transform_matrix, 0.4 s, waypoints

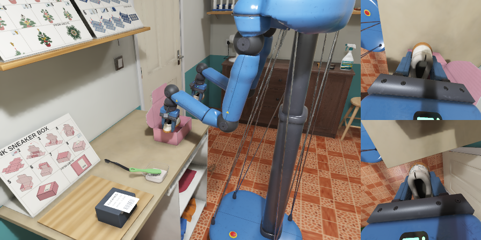R 487 -276 141, 18 0 -98, 98 -4 18, 46. L 486 145 142, 17 -7 -98, 98 3 17, 46. Base. Camera -97 1209 807, 38 -80 -46, -91 -42 -3
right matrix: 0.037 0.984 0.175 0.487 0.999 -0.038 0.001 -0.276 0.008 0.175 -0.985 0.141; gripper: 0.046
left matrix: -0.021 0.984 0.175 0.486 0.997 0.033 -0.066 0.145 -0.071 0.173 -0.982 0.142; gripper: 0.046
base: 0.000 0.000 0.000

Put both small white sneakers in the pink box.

right matrix: 0.037 0.984 0.176 0.486 0.999 -0.038 0.001 -0.277 0.008 0.176 -0.984 0.142; gripper: 0.036
left matrix: -0.030 0.986 0.167 0.500 0.996 0.043 -0.073 0.123 -0.079 0.164 -0.983 0.138; gripper: 0.036
